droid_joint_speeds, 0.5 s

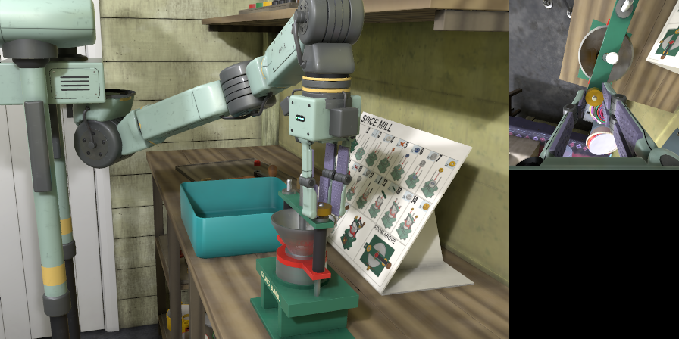R joints 32 110 80 58 -103 -109 -22, 501 -549 224, 0 0 -100, 95 30 0, 27. Torso joints 597. Base. Camera 218 -1175 448, 28 93 -25, 96 -28 1

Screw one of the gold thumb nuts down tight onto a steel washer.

[0.01, -0.06, -0.09, -0.01, 0.09, -0.05, 2.06, 0.86, 0.001, 0.000, 0.000, 0.000]
